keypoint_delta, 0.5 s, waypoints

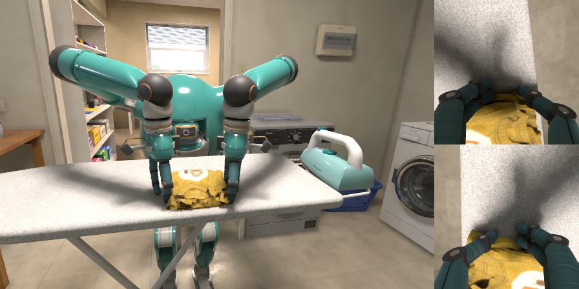R -120 269 522, 3 100 2, -42 0 91, 26, tips 0 -22 146, 12 21 147, -12 21 147. L 40 268 532, -4 100 -1, -6 -1 -100, 40, tips 0 29 146, 12 -28 147, -12 -28 147. Camera 1165, 1 28 96, 100 -2 0

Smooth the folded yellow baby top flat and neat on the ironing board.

R492500498502500496498500504t500500500i500500500m500501500 L508500500500500496500500505t500500500i500500500m500500500
